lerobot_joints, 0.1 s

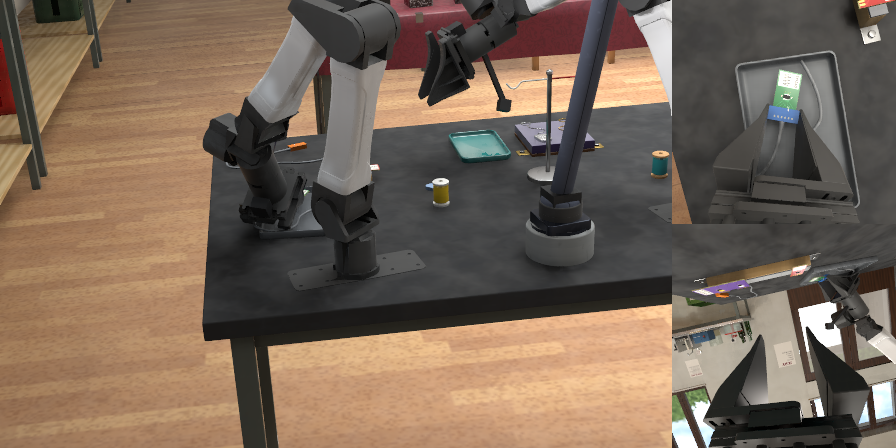R joints 28 27 90 17 37 -35, 446 44 125, 1 91 -42, -100 3 4, 50. L joints -36 -12 154 21 58 113, 326 339 25, 51 -28 -81, -56 -82 -7, 34. Camera -1249 633 674, 89 -21 -40, -26 -96 -7
{"right_j1.pos": 28.2, "right_j2.pos": 26.5, "right_j3.pos": 89.5, "right_j4.pos": 17.4, "right_j5.pos": 37.3, "right_j6.pos": -34.7, "right_grip.pos": 67, "left_j1.pos": -35.8, "left_j2.pos": -12.4, "left_j3.pos": 153.8, "left_j4.pos": 21.3, "left_j5.pos": 58.4, "left_j6.pos": 113.4, "left_grip.pos": 46}

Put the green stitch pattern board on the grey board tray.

{"right_j1.pos": 28.2, "right_j2.pos": 26.5, "right_j3.pos": 89.5, "right_j4.pos": 17.4, "right_j5.pos": 37.3, "right_j6.pos": -34.7, "right_grip.pos": 67, "left_j1.pos": -35.0, "left_j2.pos": -12.5, "left_j3.pos": 153.3, "left_j4.pos": 22.0, "left_j5.pos": 59.7, "left_j6.pos": 113.7, "left_grip.pos": 32}
